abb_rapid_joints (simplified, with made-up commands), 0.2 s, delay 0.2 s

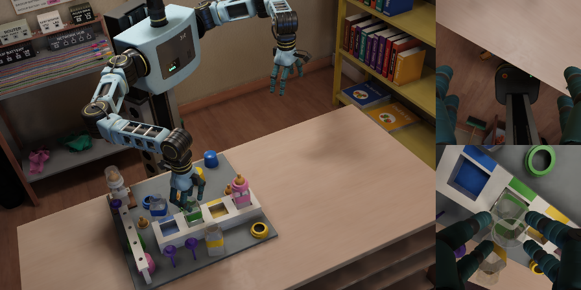R joints 90 64 -85 72 -92 94 94, 525 -457 145, 0 0 -100, -7 100 0, 34, tips 19 -25 131, 19 25 131, -19 25 131, -19 -25 131. L joints 106 21 -91 71 -77 99 -39, 539 91 253, 0 0 -100, 0 -100 0, 112, tips 19 66 131, 19 -66 131, -19 -66 131, -19 66 131. Torso joints 678. Base. Camera 1221 -1055 1107, -52 56 -64, 79 60 -11
T_ROB_R: MoveAbsJ [89.6,63.7,-85.4,71.9,-91.8,93.8,94.3], v10, fine, tool0;
T_ROB_R: g_MoveTo 33.6;
T_ROB_R: Set_thumb [18.6,-24.8,130.6];
T_ROB_R: Set_index [18.6,25.0,130.6];
T_ROB_R: Set_middle [-18.6,25.1,131.1];
T_ROB_R: Set_ring [-18.6,-25.2,131.0];
T_ROB_L: MoveAbsJ [106.0,20.7,-90.8,70.8,-77.5,99.4,-39.0], v10, fine, tool0;
T_ROB_L: g_MoveTo 111.7;
T_ROB_L: Set_thumb [18.6,66.1,131.0];
T_ROB_L: Set_index [18.6,-66.1,131.0];
T_ROB_L: Set_middle [-18.6,-66.1,131.0];
T_ROB_L: Set_ring [-18.6,66.1,131.0];
Set_torso [678.3];
Set_base [0.0,0.0,0.0];

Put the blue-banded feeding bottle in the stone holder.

T_ROB_R: MoveAbsJ [90.3,80.8,-83.5,91.3,-90.1,96.5,78.6], v400, fine, tool0;
T_ROB_R: g_MoveTo 37.1;
T_ROB_R: Set_thumb [18.6,-26.8,130.6];
T_ROB_R: Set_index [18.6,27.0,130.6];
T_ROB_R: Set_middle [-18.6,27.1,131.1];
T_ROB_R: Set_ring [-18.6,-27.2,131.0];
T_ROB_L: MoveAbsJ [106.0,20.7,-90.8,70.8,-77.4,99.5,-38.9], v10, fine, tool0;
Set_base [0.0,-0.1,0.0];
